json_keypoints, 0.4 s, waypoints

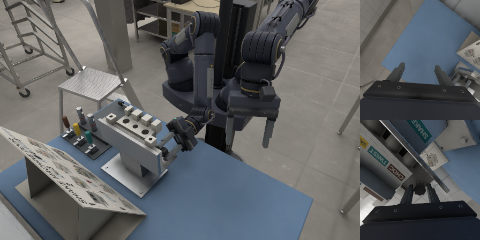R 557 143 129, 100 0 0, 0 62 -78, 35. L 496 368 266, 29 17 -94, 50 -86 0, 80. Base. Camera 942 491 710, -60 -45 -66, -60 80 0
{"right": {"points": [437.4, 143.2, 129.7, 557.5, 126.2, 150.5, 557.3, 160.1, 107.7]}, "left": {"points": [461.0, 347.2, 379.3, 521.2, 324.6, 266.3, 470.9, 410.9, 266.4]}, "base": [0.0, 0.0, 0.000]}

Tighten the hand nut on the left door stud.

{"right": {"points": [436.8, 142.6, 129.5, 556.9, 147.7, 148.1, 556.7, 137.2, 109.9]}, "base": [0.1, -0.2, 0.000]}
